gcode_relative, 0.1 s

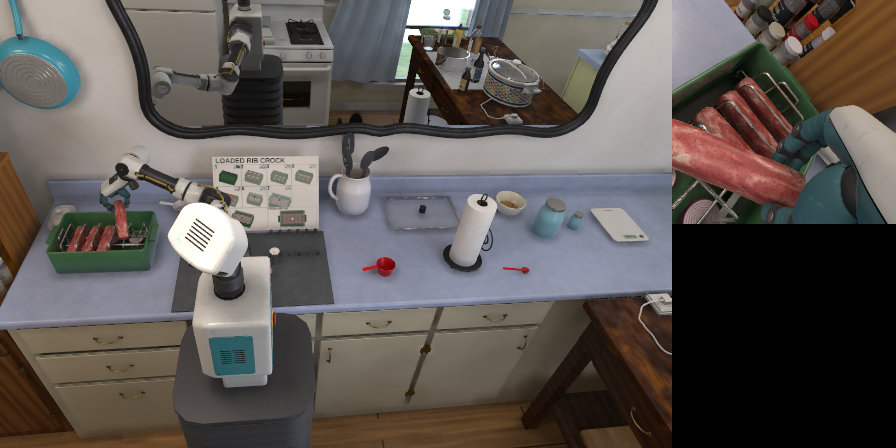R 440 -661 203, 0 -13 -99, 98 20 -3, 28, tips 14 25 124, 24 68 125, 6 68 125, -10 43 56, -22 41 51. Base. Camera -112 681 1312, -13 -74 -66, -99 11 7

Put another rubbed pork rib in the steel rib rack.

G91 G1 X3.5 Y-4.5 Z-4.2 A-0.4 B-0.7 C-3.9 S13.5
